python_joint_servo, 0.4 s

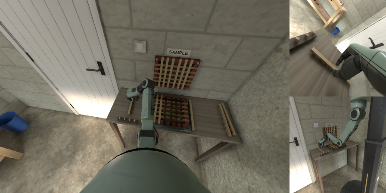R joints 1 30 83 38 -94 -81, 695 113 74, 25 0 -97, 9 100 3, 8, tips 19 37 149, 21 76 150, 8 52 89, -14 48 79. Torso joints 619. Base. Head 1 49. Camera 108 2 796, 65 1 -76, 2 -100 0
arm.servo_j([0.023, 0.524, 1.445, 0.656, -1.641, -1.419])
arm.gripper.move(0.008)
arm.move_thumb(0.019, 0.037, 0.149)
arm.move_index(0.021, 0.076, 0.150)
arm.move_middle(0.008, 0.052, 0.089)
arm.move_ring(-0.014, 0.048, 0.079)
torso.move(0.619)
base.move(0.000, 0.000, 0.000)
head.move(0.022, 0.856)

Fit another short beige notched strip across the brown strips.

arm.servo_j([-0.011, 0.523, 1.375, 0.653, -1.561, -1.455])
arm.move_middle(0.008, 0.052, 0.088)
arm.move_ring(-0.014, 0.048, 0.080)
head.move(0.022, 0.859)
